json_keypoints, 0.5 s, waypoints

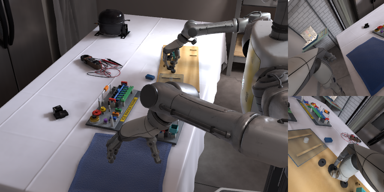R 431 -622 32, 0 0 -100, 96 28 0, 8, tips 16 33 135, 16 68 135, 7 47 80, -11 43 71. L 453 357 257, 0 0 -100, -100 0 0, 104, tips 9 10 133, 25 -112 135, 6 -113 135, -11 -113 131. Base. Camera 327 1006 875, 13 -83 -54, -99 -15 -1
{"right": {"points": [430.9, -622.2, 152.3, 417.3, -626.2, 32.3, 444.5, -618.1, 32.3], "thumb": [15.6, 32.9, 134.5], "index": [16.5, 67.9, 135.4], "middle": [6.6, 47.1, 80.1], "ring": [-10.7, 43.3, 71.1]}, "left": {"points": [453.5, 357.5, 376.9, 391.6, 357.5, 256.9, 515.3, 357.3, 256.9], "thumb": [8.8, 9.9, 133.1], "index": [24.9, -112.4, 134.8], "middle": [6.5, -112.6, 135.3], "ring": [-11.4, -113.1, 131.3]}, "base": [0.0, 0.0, 0.000]}

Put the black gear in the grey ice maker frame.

{"right": {"points": [430.6, -622.0, 150.3, 417.0, -625.9, 30.3, 444.2, -617.9, 30.3], "thumb": [15.7, 32.9, 134.6], "index": [15.9, 68.5, 135.3], "middle": [6.4, 47.4, 79.7], "ring": [-10.7, 43.6, 70.9]}, "left": {"points": [453.7, 357.5, 376.8, 391.7, 357.5, 256.9, 515.4, 357.3, 256.8]}, "base": [-0.1, -0.1, 0.000]}
